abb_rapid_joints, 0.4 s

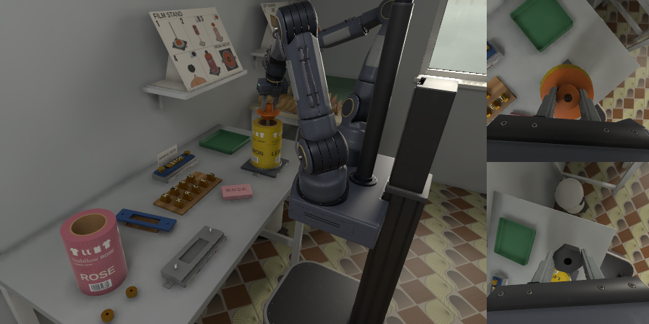R joints 42 -6 32 117 -25 50 -115, 374 -332 272, 25 -10 -96, -88 -44 -19, 44. L joints -46 31 2 99 -22 48 18, 393 -104 270, 24 -22 -95, -67 -74 0, 35. Torso joints 542. Base. Camera -169 988 689, 46 -75 -48, -85 -53 2
T_ROB_R: MoveAbsJ [42.4,-6.4,32.1,117.5,-24.6,50.4,-115.2], vmax, fine, tool0;
T_ROB_R: g_MoveTo 43.7;
T_ROB_L: MoveAbsJ [-46.2,30.8,2.0,99.2,-22.0,47.8,18.0], vmax, fine, tool0;
T_ROB_L: g_MoveTo 35.4;
Set_torso [542.2];
Set_base [0.0,0.0,0.0];

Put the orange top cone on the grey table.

T_ROB_R: MoveAbsJ [42.4,-6.3,32.2,117.4,-24.8,50.4,-115.0], vmax, fine, tool0;
T_ROB_R: g_MoveTo 34.0;
T_ROB_L: MoveAbsJ [-44.7,27.6,3.5,92.0,-19.6,57.6,13.4], vmax, fine, tool0;
T_ROB_L: g_MoveTo 0.0;
Set_base [0.0,-0.2,0.0];
